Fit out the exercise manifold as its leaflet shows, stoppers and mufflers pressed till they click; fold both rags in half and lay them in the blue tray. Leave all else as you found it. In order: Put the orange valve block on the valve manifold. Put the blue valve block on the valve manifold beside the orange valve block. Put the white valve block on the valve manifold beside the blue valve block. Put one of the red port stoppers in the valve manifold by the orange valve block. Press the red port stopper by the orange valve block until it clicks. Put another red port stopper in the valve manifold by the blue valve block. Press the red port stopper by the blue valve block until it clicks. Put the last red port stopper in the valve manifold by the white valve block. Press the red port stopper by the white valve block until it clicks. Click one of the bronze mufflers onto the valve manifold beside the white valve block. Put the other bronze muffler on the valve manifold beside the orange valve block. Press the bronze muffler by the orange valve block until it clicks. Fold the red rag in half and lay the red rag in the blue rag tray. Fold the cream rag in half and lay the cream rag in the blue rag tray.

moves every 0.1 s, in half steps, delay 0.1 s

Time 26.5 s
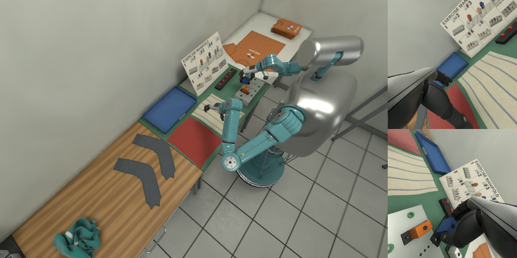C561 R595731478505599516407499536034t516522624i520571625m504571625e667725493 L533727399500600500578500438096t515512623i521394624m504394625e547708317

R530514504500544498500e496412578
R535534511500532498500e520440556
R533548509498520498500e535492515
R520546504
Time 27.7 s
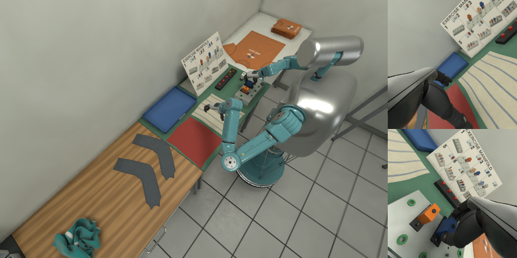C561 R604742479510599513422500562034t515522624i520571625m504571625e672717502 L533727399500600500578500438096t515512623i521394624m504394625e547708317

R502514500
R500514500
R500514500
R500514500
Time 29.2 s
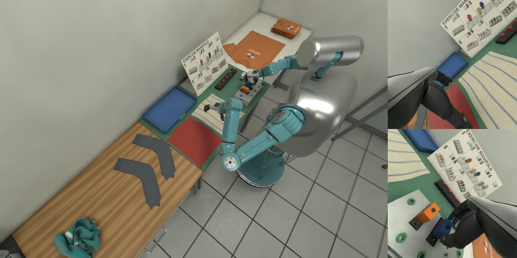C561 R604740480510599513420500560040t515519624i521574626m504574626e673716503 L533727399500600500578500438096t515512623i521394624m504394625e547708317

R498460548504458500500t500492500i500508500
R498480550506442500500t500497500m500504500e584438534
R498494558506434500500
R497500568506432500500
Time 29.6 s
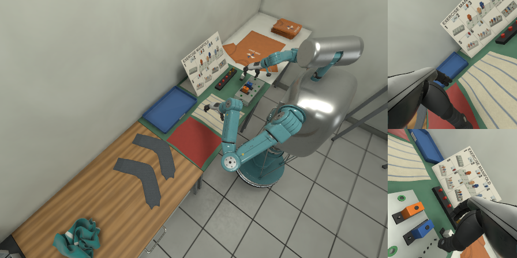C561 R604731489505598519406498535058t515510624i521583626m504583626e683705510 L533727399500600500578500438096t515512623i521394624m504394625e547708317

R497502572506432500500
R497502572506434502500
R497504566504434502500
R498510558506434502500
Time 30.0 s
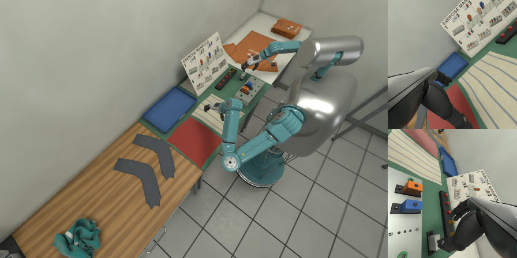C561 R603731504495597523401498486058t515510624i521583626m504583626e699693512 L533727399500600500578500438096t515512623i521394624m504394625e547708317

R498524548506432502500
R499542538506432502500
R500554522506436502500
R501558508506442500500
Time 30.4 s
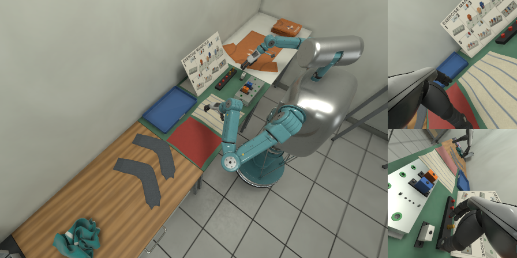C561 R602736514482596521419498441058t515510624i521583626m504583626e699692512 L533727399500600500578500438096t515512623i521394624m504394625e547708317

R502546500506456500500
R502530500504472500500
R502514500502486500500
R500506500
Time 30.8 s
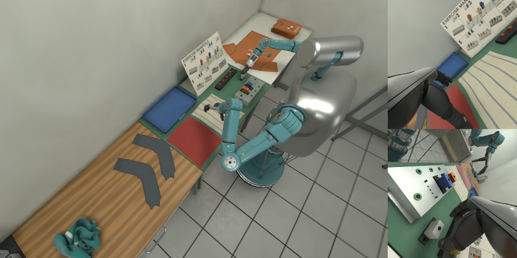C561 R602746515475595517443500418058t515510624i521583626m504583626e693697512 L533727399500600500578500438096t515512623i521394624m504394625e547708317

hold
R500500500
hold
hold
hold
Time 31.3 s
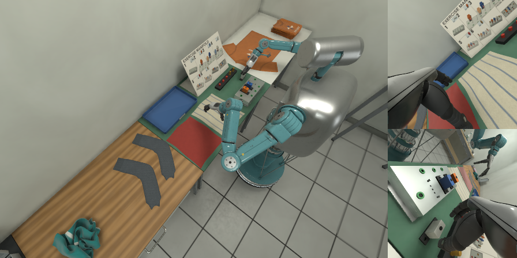C561 R602747515474595517445500417058t515510624i521583626m504583626e693698512 L533727399500600500578500438096t515512623i521394624m504394625e547708317

hold
R500510500t500504500i501498500m500497500
R498520500t500506500i501496500m500495500
R498528500m500495500
R498532500t500505500i500495500m500494500
R500534500t500504500i500495500m500494500
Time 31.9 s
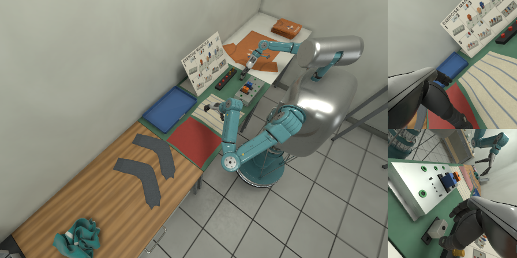C561 R602750515475595517445500417050t515515625i521580626m504579626e693699511 L533727399500600500578500438096t515512623i521394624m504394625e547708317

R500532498t500504500i500495500m500494500
R500524500t500504500i500494500m500494500
R500516500t500504500i500494500m500494500
Rt500499500i500494500m500499500
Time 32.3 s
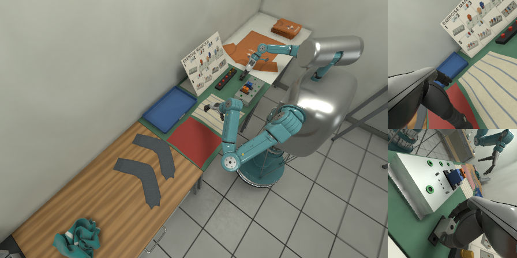C561 R601756515475595517444500417040t515519625i521574626m504572626e692702510 L533727399500600500578500438096t515512623i521394624m504394625e547708317

R500504500i500493500
Rt501512498i499492498m501495498
Rt502526494i499486496m501490497
Rt503536489i499481493m501488496
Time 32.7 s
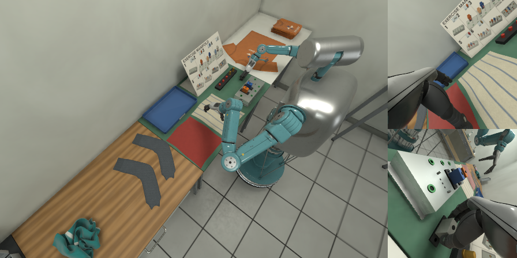C561 R601757515474595517445500417037t515518625i521569626m504571626e692702510 L533727399500600500578500438096t515512623i521394624m504394625e547708317

R500496500t503534489m500489496
R500476500t503534489i499479493m500488496
R500454500500504500500
R500442498500524500500
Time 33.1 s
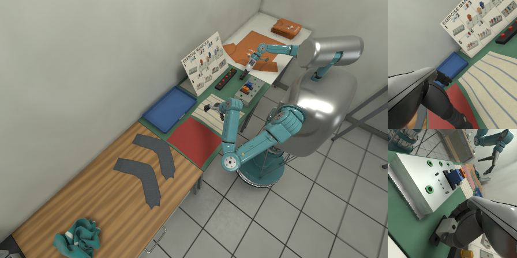C561 R601754515475595517444500417034t515521624i521569625m504570625e692701510 L533727399500600500578500438096t515512623i521394624m504394625e547708317

R498436498500544500500
R496436498500556500500
R498440494500560500500
R503446486500562502500
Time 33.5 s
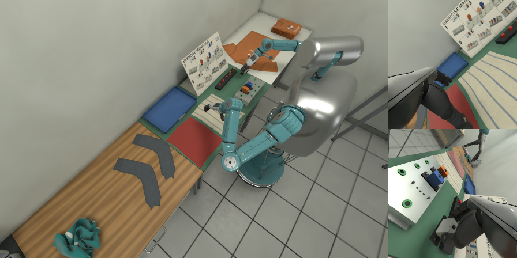C561 R601741515482595525421501439034t515521624i520569625m504570625e697695512 L533727399500600500578500438096t515512623i521394624m504394625e547708317

R506452478500564502500
R508466471498564500500
R511478467498564500500
R515488459500564500500
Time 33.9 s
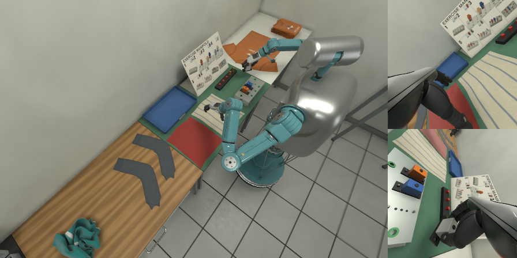C561 R604733510495595530402501481034t515521624i520569625m504570625e700692512 L533727399500600500578500438096t515512623i521394624m504394625e547708317

R518494451500564500500e464528499
R520496447500564502500
R522498448500564500500
R520504453500564500500
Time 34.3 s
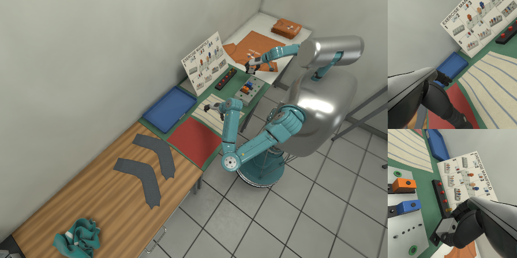C561 R608731500508595530404499528034t515521624i520569625m504570625e693698512 L533727399500600500578500438096t515512623i521394624m504394625e547708317

R515512461500560500500
R513532465500544498500
R512548469500524496500
R509548481
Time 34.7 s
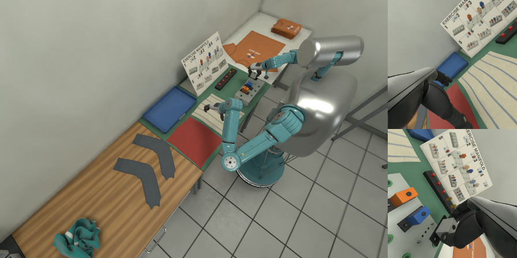C561 R612735492518595525421499561034t515521624i520569625m504570625e680709508 L533727399500600500578500438096t515512623i521394624m504394625e547708317

R505538492500502498500
R502522498
R500508500
hold
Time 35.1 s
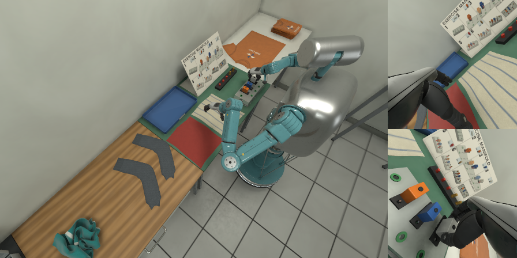C561 R613742490520595524422500563034t515521624i520569625m504570625e680713505 L533727399500600500578500438096t515512623i521394624m504394625e547708317

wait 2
R500506502
R500512502500498500500
R500514500
R500514500
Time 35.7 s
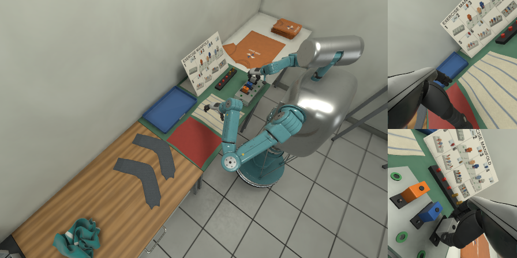C561 R613744490520595524422500562034t515521624i520569625m504570625e681713505 L533727399500600500578500438096t515512623i521394624m504394625e547708317

R500514500
R500512500
R500508500
hold
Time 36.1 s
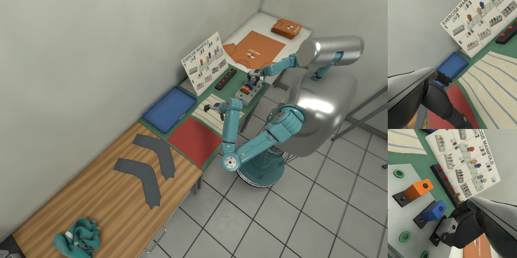C561 R613746490519595525421500562034t515521624i520569625m504570625e682714504 L533727399500600500578500438096t515512623i521394624m504394625e547708317

hold
Rt503531491i500483496m500490497
Rt502519497i501495501m500495499
Rt501499502i502512503m501510502
Rt500480501i502525501m501521501
Rt500471499i502528498m501528500
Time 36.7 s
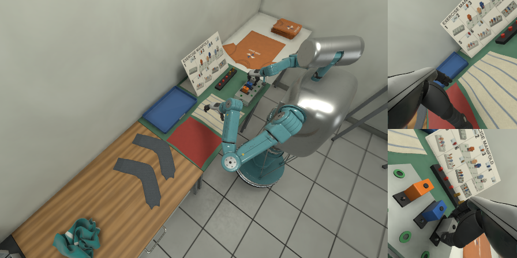C561 R613746490519595525421500562036t515521625i521572627m504572626e682714504 L533727399500600500578500438096t515512623i521394624m504394625e547708317

Rt500474498i501522497m502523500
Rt501484497i501512497m502518498
Rt500491498i500507498
Ri500504499
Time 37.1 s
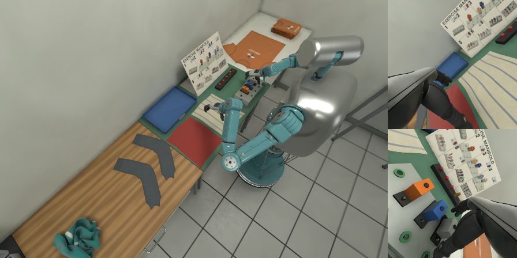C561 R613747490520595525421500562094t515493624i523602626m506601627e682714504 L533727399500600500578500438096t515512623i521394624m504394625e547708317

hold
hold
R500476500t500509501i500492501m500495500e491488509
R496450500t500512501i500486501m500489500
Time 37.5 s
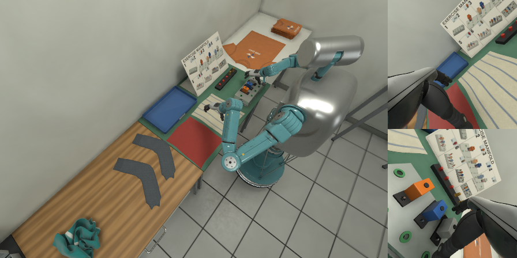C561 R613746490520595524421500562096t515488623i524606624m507607625e682714504 L533727399500600500578500438096t515512623i521394624m504394625e547708317

R478432500498498502500t500513501i500486500m500487500
R456430501496492502500t500513500i500489500m500488500e443474514
R428450501494478504500t500513500i500488500m500488500e449472512
R408476501490464505500t500513500i500487500m500488500e461480507
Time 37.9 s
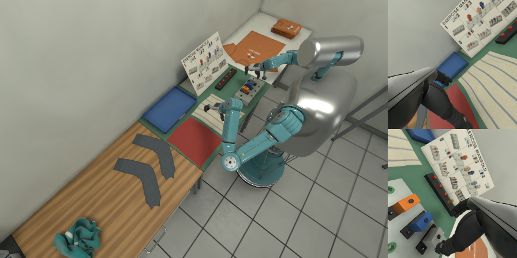C561 R606733490517596524419500558071t515504624i523589625m506592625e674709507 L533727399500600500578500438096t515512623i521394624m504394625e547708317

R398492502487462507500t500513500i500488500m500488500e466490501
R394498502487464507500t500510500i500495500m500488500e460494495
R392500502487464507500t500503500i500495500m500495500e456494493
R392502502487464509500t500502500m500495500
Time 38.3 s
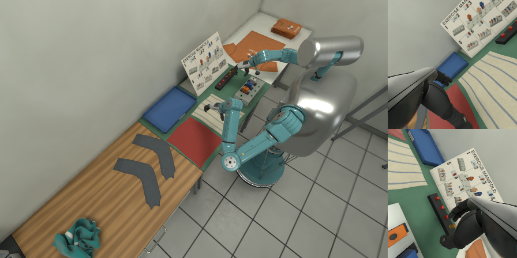C561 R584731490508598518406501534044t515518624i523576625m506577625e665706507 L533727399500600500578500438096t515512623i521394624m504394625e547708317

R391502504487466509500i500498500m500499500
R393504504487466509500t501512498i500495499m500494499
R402520503487462509500t500501500i500499500m500499500
R417540504487460509500t501510498i500495499m500495499
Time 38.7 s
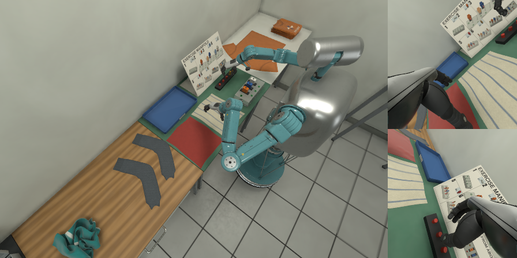C561 R561732491500600510400499509034t515524624i523572625m506573625e653705504 L533727399500600500578500438096t515512623i521394624m504394625e547708317

R450566504487462509500t499496501i500502501m500501501
R480578502489470509500
R496568502491478507500
R500546502496486504500t500497500
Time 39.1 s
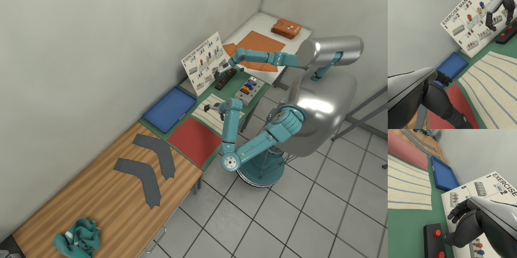C561 R551745491493600500401493485036t515522624i523573626m506573625e649707500 L533727399500600500578500438096t515512623i521394624m504394625e547708317

R500524502
R502510500
hold
hold
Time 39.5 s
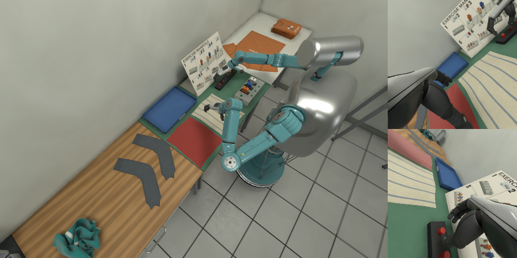C561 R551749491492600499402492480038t515520624i523573626m506573626e649710499 L533727399500600500578500438096t515512623i521394624m504394625e547708317

hold
R500510500t500503500i500496499m500497499
R502518498t500508501i500490500m500491500
R502526498t500512500i500487500m500488500
R500526500t500512500i500489500m500488500
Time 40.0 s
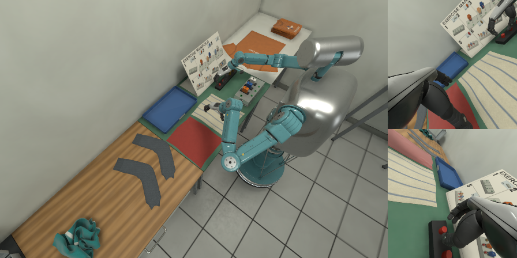C561 R552751491492600499402492481032t515523624i523569625m506570625e650711499 L533727399500600500578500438096t515512623i521394624m504394625e547708317

R500522500t500505500m500494500
R500516500t500504500m500496500
Rt500503499i500497499m500498499
R500504500t501512496i499494498m500494497
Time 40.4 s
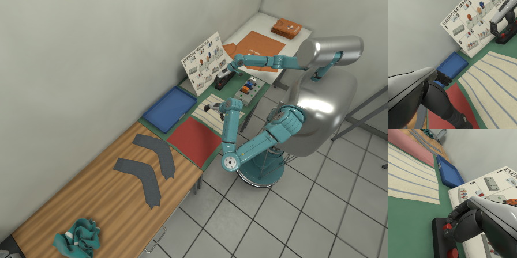C561 R552756491492600499402492481012t515532625i523559626m506560626e650712498 L533727399500600500578500438096t515512623i521394624m504394625e547708317

Rt502517494i499491497m499492496
Rt501514495i499493497m499493497
Ri499492497
R500496500t501512496i498493498
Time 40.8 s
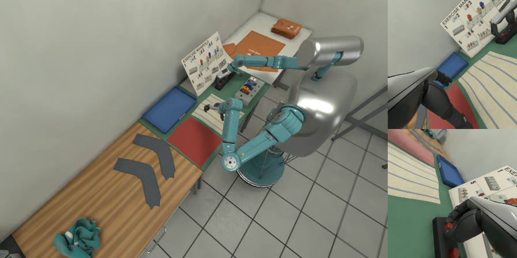C561 R552756491492600499402492481007t515535624i524557625m506558625e650712498 L533727399500600500578500438096t515512623i521394624m504394625e547708317

R500474500t501511496
R500446500500498500500i498494498
R502418500498492500500t501510497i499494498m500494498
R508404497498486500500t501510497i499495498m500495498
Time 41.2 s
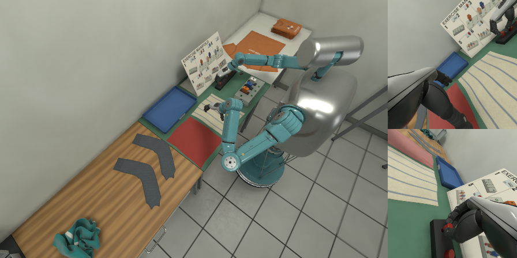C561 R552751491492600499402492480008t515535624i523557625m506558625e650711499 L533727399500600500578500438096t515512623i521394624m504394625e547708317

R536412481500482500500
R565434465500480500500t501509497m500496498e544480531
R586464452500480500500
R596488447500480498500t501508498i499496499
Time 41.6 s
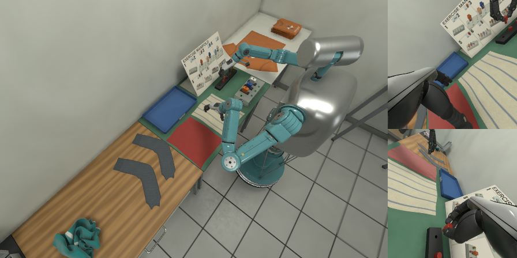C561 R559733487492600498405491468008t515534624i523556625m506558625e654704505 L533727399500600500578500438096t515512623i521394624m504394625e547708317

R600500445498480498500t501509498
R601502443498480498500i499495498
R601502443498482500500
R603502444498482498500
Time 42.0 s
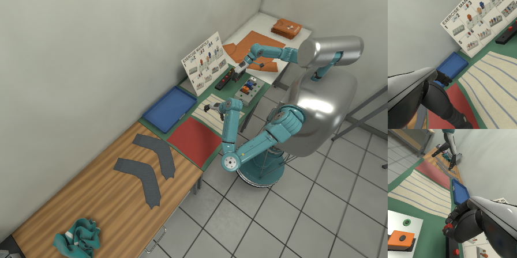C561 R579731475492600497411492455008t515534624i523557625m506558625e669706509 L533727399500600500578500438096t515512623i521394624m504394625e547708317

R603504444498480498500t500507498i500497499m500497499
R596510445498480498500
R575536458498486498500t500506498m500498499
R552558470498492498500
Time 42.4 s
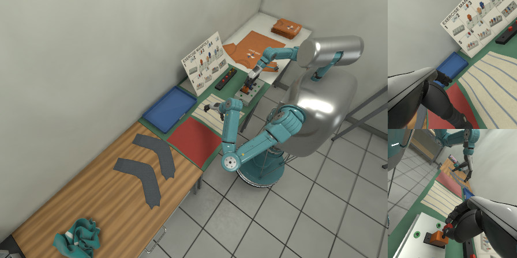C561 R601732464493600496418492443008t515534624i524556625m506558625e685705510 L533727399500600500578500438096t515512623i521394624m504394625e547708317

R527558484t500505498
R510544495t500506498
R502524498t501507498m500496499
R500508500t501509498i499495499
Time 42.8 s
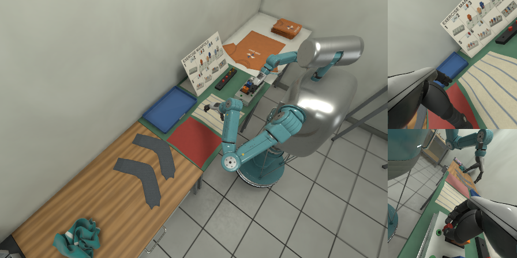C561 R608743459494600495420492441009t515534624i524556625m506558625e693707507 L533727399500600500578500438096t515512623i521394624m504394625e547708317

Rt501510497m500495498
hold
Rt501508497m500496498
Rt500506498i499496498m500497499
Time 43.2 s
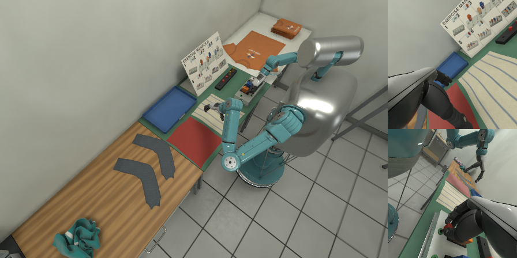C561 R608744460494600495420492441008t515535624i524556625m506558625e694707507 L533727399500600500578500438096t515512623i521394624m504394625e547708317

Rt500505499i499497499
hold
Rt501507499
R500508498t501506498
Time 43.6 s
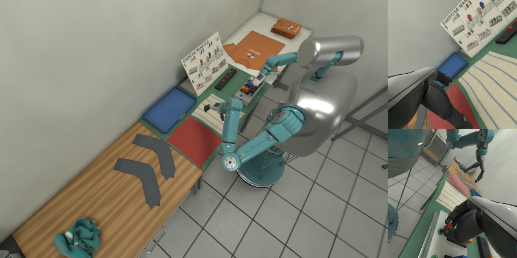C561 R608744460494600495420492441009t515534624i524556625m506558625e694707507 L533727399500600500578500438096t515512623i521394624m504394625e547708317

R500516496t501505499m500498500
R500518496t500503499i499498499
R500516500m500499499
Rt500502499i499499499m500499499
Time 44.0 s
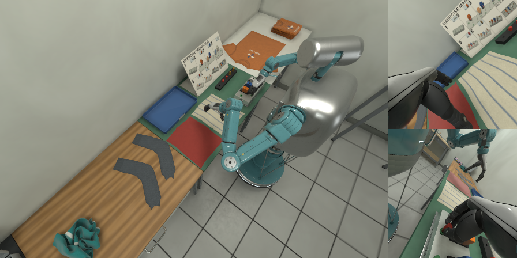C561 R608746459494600495420492441009t515534624i524556625m506558626e694708506 L533727399500600500578500438096t515512623i521394624m504394625e547708317

R500504500i500499500
Rt501504499
Rt501507498i499497499m500497499
Ri499497499
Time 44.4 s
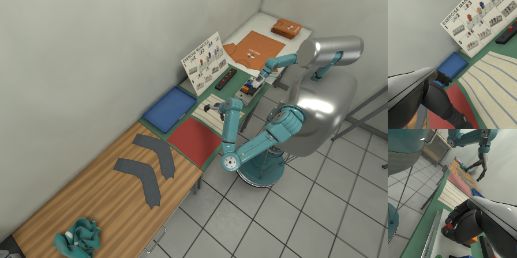C561 R608747459494600495420492441010t515533624i524557626m506558625e694709506 L533727399500600500578500438096t515512623i521394624m504394625e547708317

R500504500t500502500i500499500m500499500
R500510500t500499500i500501500m500501500
R500510500t500498500i500502500m500502500
Rt500497500i500503500m500502500
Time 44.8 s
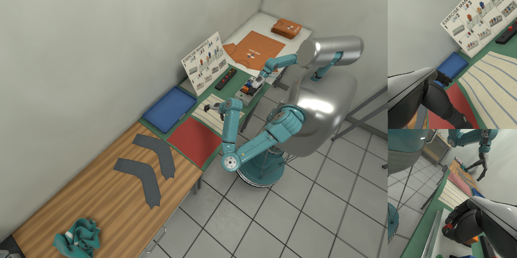C561 R608749459494600495420492441010t515533624i524557626m506559626e694709506 L533727399500600500578500438096t515512623i521394624m504394625e547708317

Rt500497500i500503500m500503500
R500498500t500494500i500507500m500506500
R500492500t500497500i500507500
R498484502m500504500
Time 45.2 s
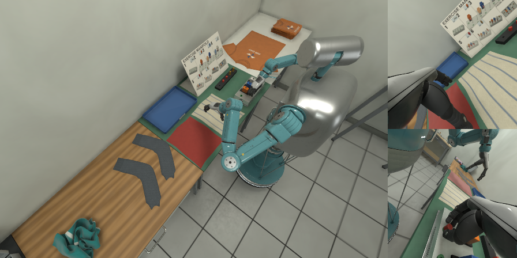C561 R608749459494600495420492441018t515529624i524561626m506562625e694709506 L533727399500600500578500438096t515512623i521394624m504394625e547708317

R498484502
R500486502
hold
hold
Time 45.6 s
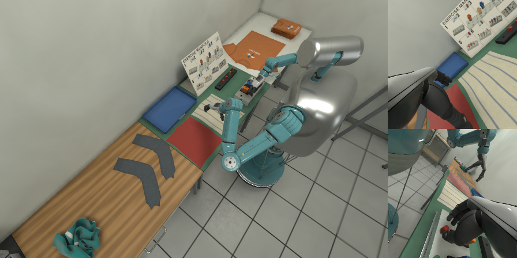C561 R608746459494600495420492441024t515528624i524567626m506566625e694708507 L533727399500600500578500438096t515512623i521394624m504394625e547708317

hold
Rt500505500i500494500m500495500
hold
Ri500494500m500495500
Rt500504500i500494500m500495500
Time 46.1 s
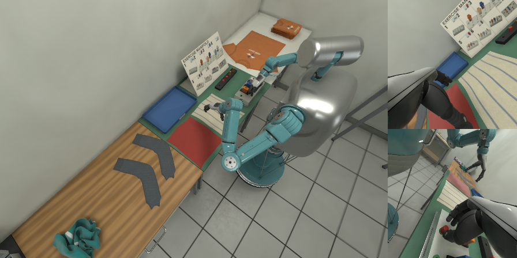C561 R608746459494600495420492441017t515531624i524563626m506563626e694708507 L533727399500600500578500438096t515512623i521394624m504394625e547708317

Rt500504500i500495500m500495500
hold
Rm500499499
Rt501505499i499497499m500497499
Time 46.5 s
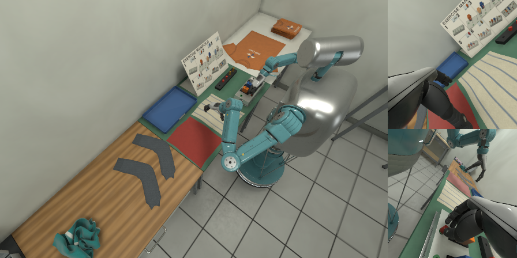C561 R608746459494600495420492441007t515535624i524557626m506557626e694708507 L533727399500600500578500438096t515512623i521394624m504394625e547708317

Rt500501500i500500499m500499500
R498502500t500503499i500498499m500499500
R498504500t501507498i499497499m500497499
R500506500t501511496i499495498m500495497
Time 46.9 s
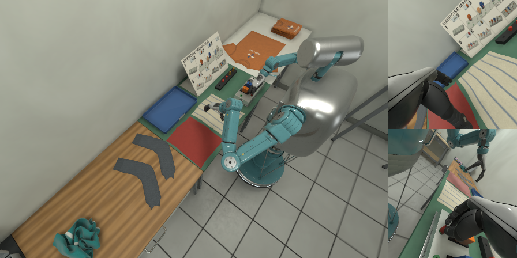C561 R608746459494600495420492441003t515538624i524555625m506556625e694708507 L533727399500600500578500438096t515512623i521394624m504394625e547708317

R502508500t501509497m500496498
R500514500t499495502i501503501m500503501
R498522500m500504502
R500528500t500493503
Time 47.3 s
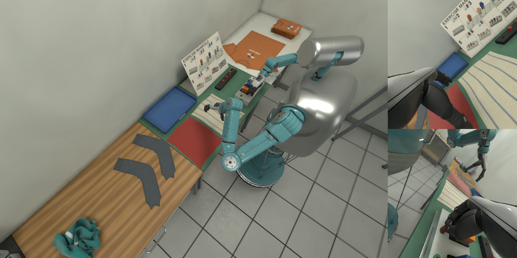C561 R608746459493600495420492441000t515542622i523553624m506553623e694708506 L533727399500600500578500438096t515512623i521394624m504394625e547708317

R500530500t500494502
Rt500493502m500504502
Rt500493503m500504503
Rt500492503m500505503
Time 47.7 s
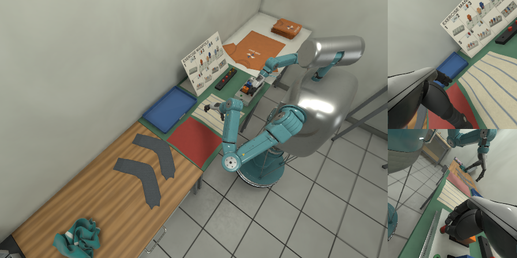C561 R608747459493600495420491441000t515540623i524555625m506554623e694708506 L533727399500600500578500438096t515512623i521394624m504394625e547708317

Rm500502501
Rt500484502i500507500m500506499
R500528500t500476502i500513500m500510499
R500526500t500468501i500517501m500515500
